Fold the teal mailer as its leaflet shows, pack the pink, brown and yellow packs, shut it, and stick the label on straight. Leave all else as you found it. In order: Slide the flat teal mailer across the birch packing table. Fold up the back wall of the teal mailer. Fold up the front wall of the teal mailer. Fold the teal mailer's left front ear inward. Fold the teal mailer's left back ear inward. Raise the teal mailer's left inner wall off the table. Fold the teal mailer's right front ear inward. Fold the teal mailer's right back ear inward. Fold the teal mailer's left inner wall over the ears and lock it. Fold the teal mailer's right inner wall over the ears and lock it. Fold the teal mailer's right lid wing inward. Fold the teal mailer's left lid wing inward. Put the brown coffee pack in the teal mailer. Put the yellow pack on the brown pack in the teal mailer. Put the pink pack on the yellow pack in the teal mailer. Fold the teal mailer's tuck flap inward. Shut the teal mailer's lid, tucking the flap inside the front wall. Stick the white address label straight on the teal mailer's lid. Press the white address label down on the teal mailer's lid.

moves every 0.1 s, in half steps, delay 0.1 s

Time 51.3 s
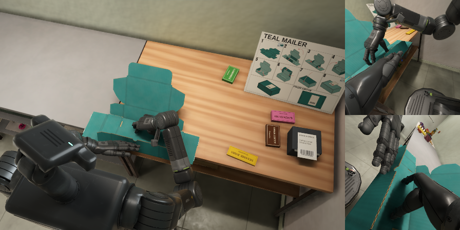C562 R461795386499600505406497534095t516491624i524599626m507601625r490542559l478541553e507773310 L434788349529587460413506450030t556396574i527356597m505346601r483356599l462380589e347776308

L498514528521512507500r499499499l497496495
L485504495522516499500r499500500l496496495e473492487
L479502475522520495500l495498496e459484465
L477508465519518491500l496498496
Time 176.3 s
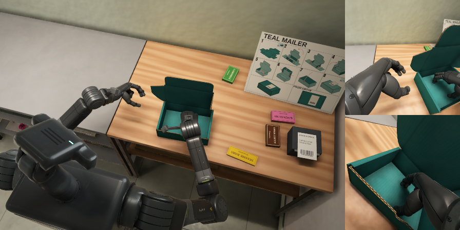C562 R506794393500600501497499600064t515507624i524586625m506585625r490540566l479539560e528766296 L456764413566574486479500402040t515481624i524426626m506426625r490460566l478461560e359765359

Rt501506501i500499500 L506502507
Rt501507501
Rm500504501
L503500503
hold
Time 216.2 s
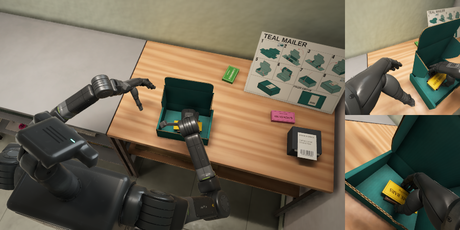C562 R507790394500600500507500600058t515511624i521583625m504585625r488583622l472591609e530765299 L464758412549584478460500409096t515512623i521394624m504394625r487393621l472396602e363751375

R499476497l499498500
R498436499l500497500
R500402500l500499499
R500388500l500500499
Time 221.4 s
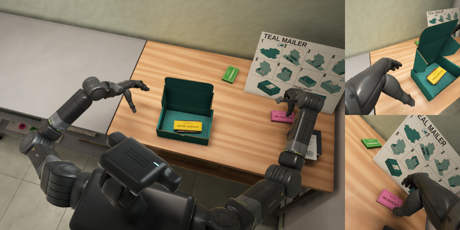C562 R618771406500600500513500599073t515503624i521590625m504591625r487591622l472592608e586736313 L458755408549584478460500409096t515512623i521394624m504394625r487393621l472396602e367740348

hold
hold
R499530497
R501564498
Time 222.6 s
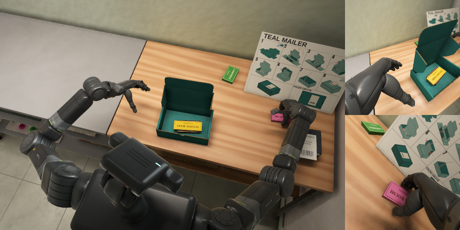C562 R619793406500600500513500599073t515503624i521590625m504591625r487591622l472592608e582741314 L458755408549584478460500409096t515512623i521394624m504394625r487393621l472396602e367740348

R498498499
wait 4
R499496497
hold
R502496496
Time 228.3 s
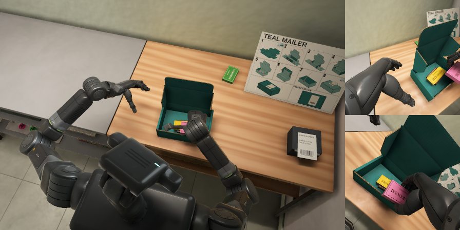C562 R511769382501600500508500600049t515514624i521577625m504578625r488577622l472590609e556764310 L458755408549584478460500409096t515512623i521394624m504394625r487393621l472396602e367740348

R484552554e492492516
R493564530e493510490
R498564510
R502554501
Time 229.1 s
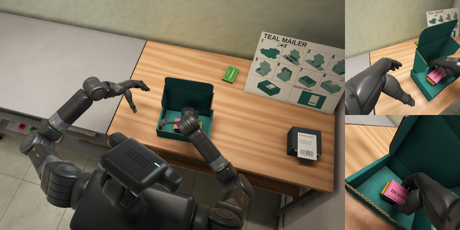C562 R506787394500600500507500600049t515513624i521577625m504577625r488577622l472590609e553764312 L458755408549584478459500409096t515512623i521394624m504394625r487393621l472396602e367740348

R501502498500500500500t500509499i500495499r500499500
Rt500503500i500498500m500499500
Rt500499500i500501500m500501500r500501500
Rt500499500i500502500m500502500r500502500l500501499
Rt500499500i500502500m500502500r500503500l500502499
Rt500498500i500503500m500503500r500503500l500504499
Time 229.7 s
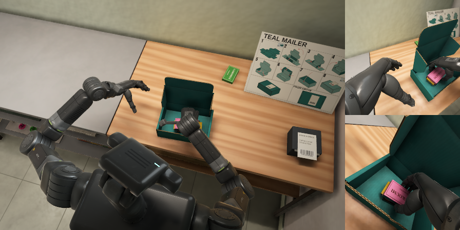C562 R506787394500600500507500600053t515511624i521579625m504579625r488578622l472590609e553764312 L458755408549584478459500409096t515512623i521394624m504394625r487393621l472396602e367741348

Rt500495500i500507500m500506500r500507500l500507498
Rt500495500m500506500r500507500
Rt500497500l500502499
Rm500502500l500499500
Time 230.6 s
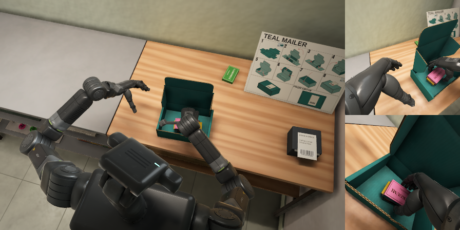C562 R506787394500600500507500600065t515507624i521586625m504586625r488587622l473589609e553764312 L458755408549584478459500409096t515512623i521394624m504394625r487393621l472396602e367741348

R503464499
R503432499
R503410499l500502499e519460544
R503412499e525452547
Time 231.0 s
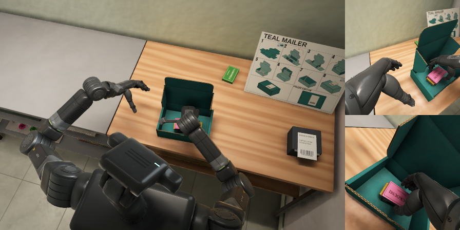C562 R506781394500600500507500600065t515507624i521586625m504586625r488587622l473585610e553763314 L458755408549584478459500409096t515512623i521394624m504394625r487393621l472396602e367741348

R504440500
R501472498l499505499
hold
hold
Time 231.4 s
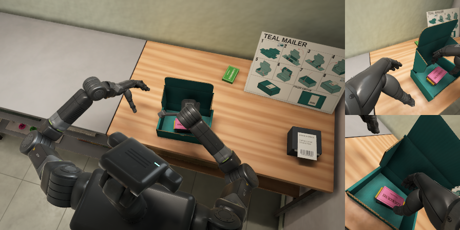C562 R507770394500600500507500600065t515507624i521586625m504586625r488587622l474584610e556757320 L458755408549584478459500409096t515512623i521394624m504394625r487393621l472396602e367740348

Rl499503499
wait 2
R503500497l500501500
hold
Rl499502499
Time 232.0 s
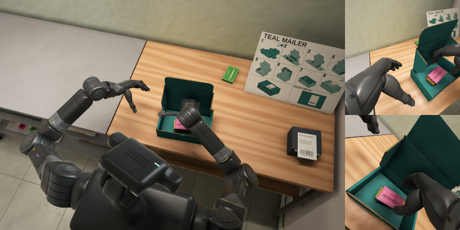C562 R507770394500600500507500600065t515507624i521586625m504586625r488587622l473588610e556757320 L458755408549584478459500409096t515512623i521394624m504394625r487393621l472396602e367741348

Rl500501500
hold
hold
R515462483502502505500t500506500i500494500m500495500r500495500l500494500 L523524473498484499500t500495501i500508501m500506500r500506500l500504502
R526426468501502512500t500512500i500489500m500489500r500489500l500489500 L544548448495470497500t500489501i500514501m500511500r500512500l500508504
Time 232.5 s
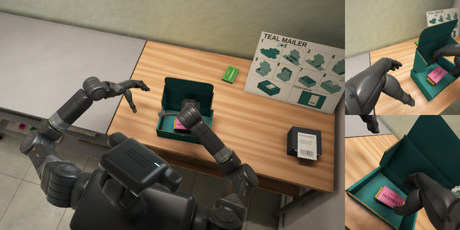C562 R507770394500600500507500600065t515507624i521586625m504586625r488587622l473589609e556757320 L458755408549584478459500409096t515512623i521394624m504394625r487393621l472396602e367741348

R535400457503502517500t500512500i500488500m500488500r500488500l500489500 L562564427494460495500t500487501i500513501m500512500r500512500l500508504
R536402455501502516500t500511500i500488500m500488500r500488500l500490500 L558558432494460495500t499494500i500504500m500505500r500505500
R543414458501504516500t500510500i500495500m500496500r500495500l500496500 L539538454495472496500t499495500i500502500m500505500r500505500l501504502
R553428463501504516500t500502500i500495500m500496500r500494500l500496500e548474491 L516516479t500496500i500502500m500501500
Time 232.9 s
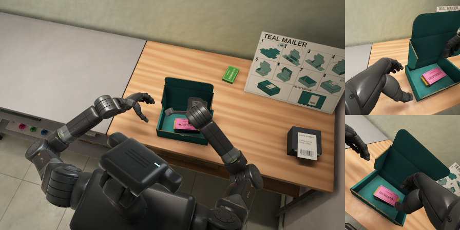C562 R512754387491600501509499600040t515519624i521573625m504573625r488574622l473576610e561754320 L468766398555582487481497402078t515500624i521408626m504406625r487405621l472404607e371750342

R569448466501504516500t500503500m500497500l500496500e580466471 Lt500490501i500505500m500503500r500503500
R584464471501502516500i500498500m500499500e596462450 Lt500498500i501500500m500501500
R593480479501502518500t500507499i500497499m500499500e584476438 L503498499t500501500m500502500
R594490493501504518500t500501500i500499500e561490436 Li500498500
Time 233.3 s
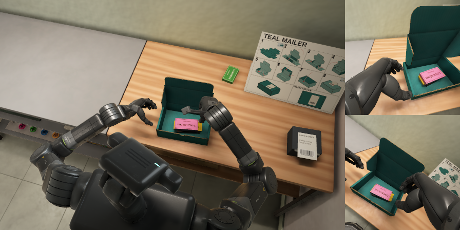C562 R523744381481598503511499599030t515524624i521568625m504569625r488568622l472571610e573749315 L470768395557582489486496401069t515493625i521411626m504408625r487409621l473407608e372753341

R583500516501504516500t500504499i500498500m500499500
R571500542501504516500t500499500i500501500m500499500 Lt500501500
R552502568501502516500i500501500
R541500587501504516500
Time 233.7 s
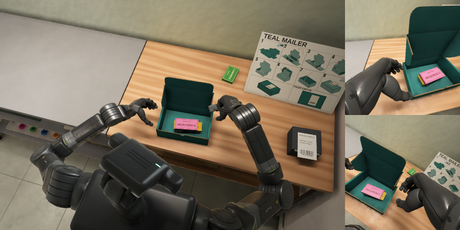C562 R539743383470595504513500599025t515528624i521567625m504569625r488568622l473570610e582748305 L470768395556582489486497401072t515496625i521409626m504409625r487409621l473407608e372753341

R531500600501504516500
R527498599502504514500
R516498565
R507498528503502503500
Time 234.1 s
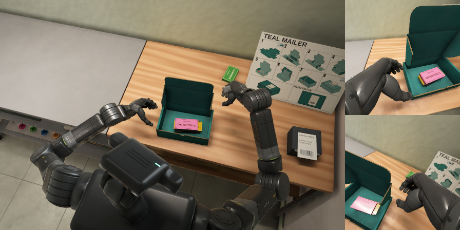C562 R546743401459591505515501599027t515526624i521568625m504568625r488568622l473570610e579745313 L470768395556582489486496401072t515497625i521409626m504409625r487409621l473407608e372753341

hold
hold
hold
hold
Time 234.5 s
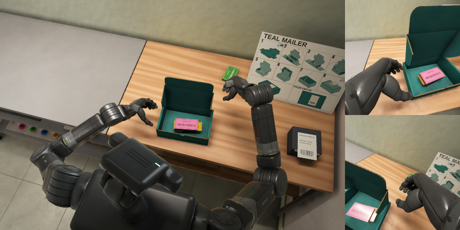C562 R547743405458591506516501599027t515526624i521568625m504568625r488568622l473570610e578744315 L470768395557582489486497401072t515497625i521409626m504409625r487409621l473407608e372753341

hold
R498498499
hold
hold
R499498497
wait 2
R473472501 L515514505
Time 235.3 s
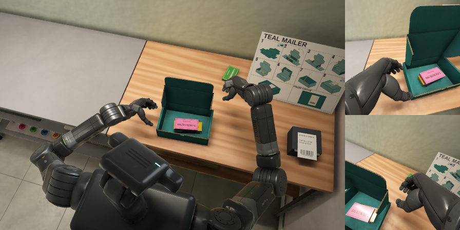C562 R547743405458591506516500599027t515526624i521568625m504568625r488568622l473570610e578744315 L470768395557582489486496401072t515497625i521409626m504409625r487409621l473407608e372753341

R446450503503500499500 L529528509
R421444510508500497500 L531536510
R411460512512500497500 L522532506
R401476514517500497500 L511528501
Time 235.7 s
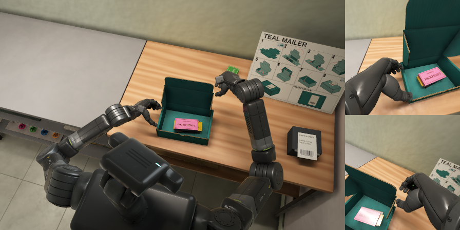C562 R536735406459591509516497599027t515526624i521568625m504568625r488568622l473570610e575742320 L475773397557582489486496401072t515497625i521409626m504409625r487409621l473407608e377756341

R404486513517500497500 L505524498
R435494507512500497500 L501522498
R470496504 L501522498
R497500501502500501500 L502522496
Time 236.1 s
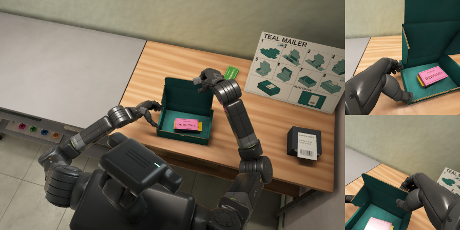C562 R521733409461591517516488598027t515526624i521568625m504568625r488568622l473570610e567744325 L475777398557581489486497401074t518498624i521409626m504409625r487409621l473407608e378758340

Lt496499500
L505520494t495498500
Lt494498500
Lt493497500
Lt492497500
hold
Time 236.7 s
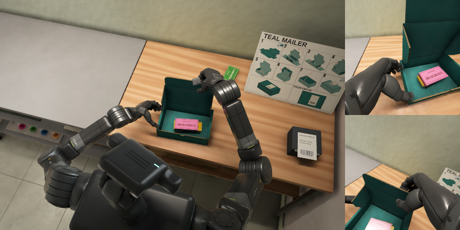C562 R520733409461590518515488598027t515526624i521568625m504568625r488568622l473570610e567744325 L475777398557581489486497401074t519498624i521409625m504409625r487409621l473407608e378758340

R506500501 Lt491497500
Lt490497500
hold
Lt489496500
hold
Lt489496499
Rt500504500i500496500m500496500r500494500l500495500 Lt488496499i500501500
Lt494496500i500502500m500501500
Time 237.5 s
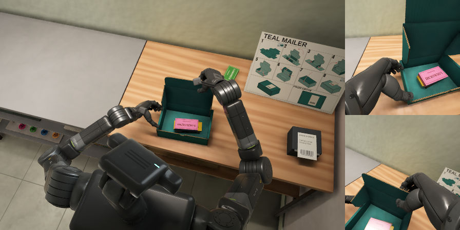C562 R521733409461590518515488598027t515526624i521568625m504568625r488568622l473570610e567744325 L475777398557581489486496401074t517498625i521409625m504409625r487409621l473407608e378758340

Ri500496500m500496500r500494500l500495500 Lt497493500i500504500m500502500
Rt500503500i500496500m500496500r500494500l500494500 Lt498495500i500503500m500501500
Rt500503500i500496500m500496500r500494500l500494500 Lt497496500i500502500
Ri500496500m500496500r500494500l500494500
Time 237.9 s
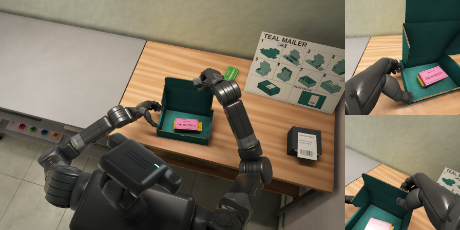C562 R521733409461590518515488598018t515530624i521563625m504563625r488561622l472564610e567744325 L475777398557581489486496401073t518498624i521409625m504410625r487409621l473407608e378758340

Rt500503500i500496500m500496500r500494500l500494500 Lt496497501
Rt500503500i500496500m500496500r500494500l500494500 Lm500499500
Rt500503500i500495500m500496500l500495500 Li499501500
Rt500504500i500495500m500495500 Lt496498500
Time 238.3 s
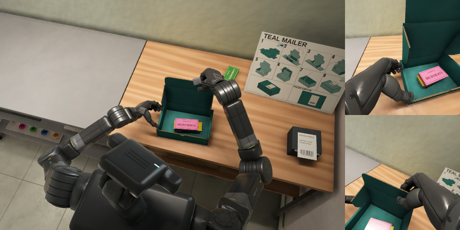C562 R521733409461590518515488598010t515534624i521558625m504558625r488553622l472556610e567744325 L475777398557581489486497401074t519498624i522409625m504410625r487409621l473407608e378758340

Rt500504500i500495500m500495500
Rt500504500i500495500m500495500 Lt495497500
Ri500499500
Rt501509497i500495498m500499499r500497499l500497500 Lt495498500
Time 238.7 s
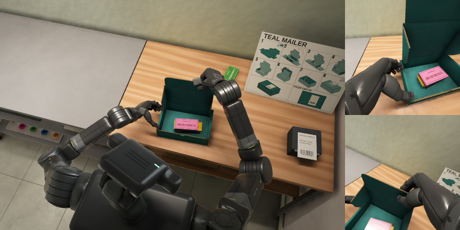C562 R521733409461590518515488598001t515537624i521553626m504553625r488551622l472553610e567744325 L475777398557581490486497401074t520498624i521409625m504410625r487409621l473407608e378758340

Rt502521491i499489495m501496497
Rt503530485i499484492m501494496r501495498
R503500499507500499500t503528486m501493496
R502500496520500496500i497483492m500492496l501498499
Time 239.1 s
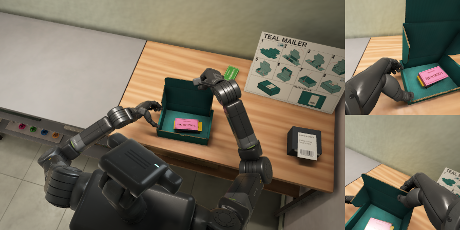C562 R521733409461590518515488598000t516540624i522552625m504552625r487551622l472551610e567744325 L475777398558581490486497401074t520498624i521409625m504410625r487409621l473407608e378758340

R500500491534500494500m500493497
R499500488539500492500t501529486m500494497
R499502488541500493500i493483492r500497498
R498504490541498493500
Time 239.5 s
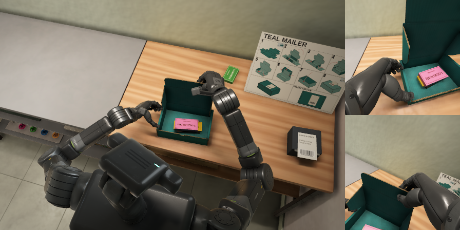C562 R521733408464587534515470594000t517539624i526552625m504551624r488549622l473549609e568750319 L475777398558581490486497401074t520498624i521409625m504410625r487409621l473407608e378758340

R499506488541498493500
R499508488540500490500t501527487i495480491l502499500
R499510488540500490500
R499514488541500493500
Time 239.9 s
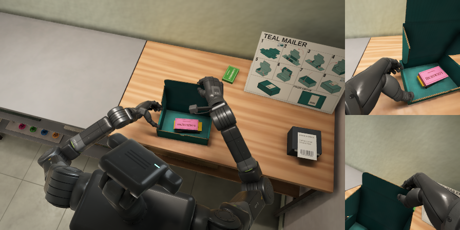C562 R521734407468577555512446583000t517540623i523554626m504551624r488549621l472549609e569758308 L475777398558581490486497401074t520498624i521409625m504410625r487409621l473407608e378758340

R500516487541500493500
R498520486541502493500
R500524487540502490500i496479490
R499526488539500492500
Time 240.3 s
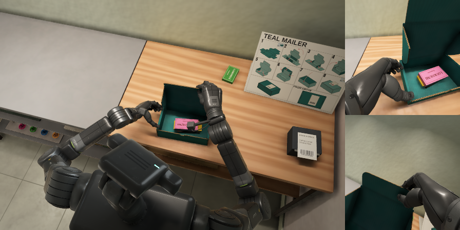C562 R520734404472561574508425565000t517540623i523554626m504551624r488549621l473549609e566766296 L475777397557581490486497401074t520498624i521408625m504410625r487409621l473407608e378758340

R501530489539500492500
R500534491539500492500
R501538494539502492500l502498499
R502542496539502492500
